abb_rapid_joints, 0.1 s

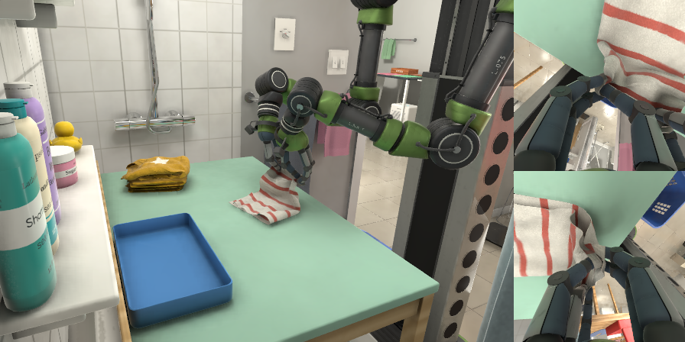R joints 2 -7 121 26 -95 154, 398 -179 896, -28 7 -96, -79 -58 19, 0, tips 0 -7 146, 12 6 147, -12 5 147. L joints -37 8 103 23 -89 164, 378 -83 889, -32 6 -95, 44 -88 -20, 0, tips 0 9 144, 12 -3 146, -12 2 145. Torso joints 655. Base. Camera 890 697 1238, -41 -85 -34, -91 42 3
T_ROB_R: MoveAbsJ [2.4,-6.5,120.5,25.9,-95.3,154.1], vmax, fine, tool0;
T_ROB_R: g_MoveTo 0.0;
T_ROB_R: Set_thumb [0.0,-6.7,146.0];
T_ROB_R: Set_index [11.5,5.6,146.8];
T_ROB_R: Set_middle [-11.5,4.8,147.4];
T_ROB_L: MoveAbsJ [-37.1,7.8,102.8,22.9,-88.8,164.2], vmax, fine, tool0;
T_ROB_L: g_MoveTo 0.0;
T_ROB_L: Set_thumb [0.0,8.9,144.3];
T_ROB_L: Set_index [11.5,-2.7,145.6];
T_ROB_L: Set_middle [-11.5,1.8,145.2];
Set_torso [654.6];
Set_base [0.0,0.0,0.0];

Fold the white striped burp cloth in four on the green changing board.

T_ROB_R: MoveAbsJ [0.5,-1.5,113.3,23.4,-99.0,156.8], vmax, fine, tool0;
T_ROB_R: g_MoveTo 0.2;
T_ROB_R: Set_thumb [0.0,26.7,123.5];
T_ROB_R: Set_index [11.5,-19.3,132.0];
T_ROB_R: Set_middle [-11.5,-23.0,131.5];
T_ROB_L: MoveAbsJ [-33.3,10.6,96.0,29.6,-90.1,162.3], vmax, fine, tool0;
T_ROB_L: Set_thumb [0.0,-20.3,125.4];
T_ROB_L: Set_index [11.5,19.9,132.1];
T_ROB_L: Set_middle [-11.5,22.7,132.0];
Set_base [0.1,-0.1,0.0];
